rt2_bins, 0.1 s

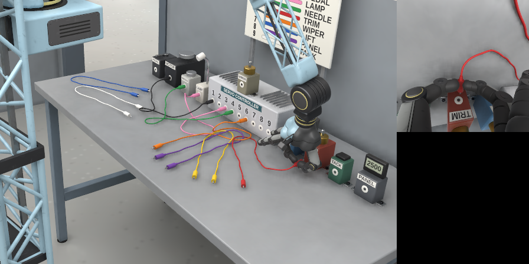R 689 -377 32, 24 19 -95, 7 97 22, 5, tips 0 -19 158, 30 125 157, 0 9 160, -30 126 156. Camera -596 -1159 866, 65 61 -45, 70 -72 4

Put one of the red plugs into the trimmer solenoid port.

0 122 129 126 119 126 123 255 128 128 128 128 128 128 128 128 128 128 128 128
